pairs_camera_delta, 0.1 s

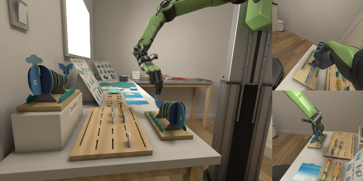R 102 -10 678, 23 97 8, 23 2 -97, 0, tips 15 41 123, 21 56 124, 4 54 124, -10 40 66. Base. Camera 250, 3 -98 -18

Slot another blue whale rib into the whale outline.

position x=+3 y=-2 z=+5 rotation rx=+0.3 ry=-1.5 rz=-0.5 thumb thumb_x=+0 thumb_y=+10 thumb_z=-4 index index_x=-1 index_y=-5 index_z=-2 middle middle_x=+1 middle_y=-4 middle_z=-1 ring ring_x=+0 ring_y=+0 ring_z=+0 | base forward=+0 left=+0 turn_left=+0.0
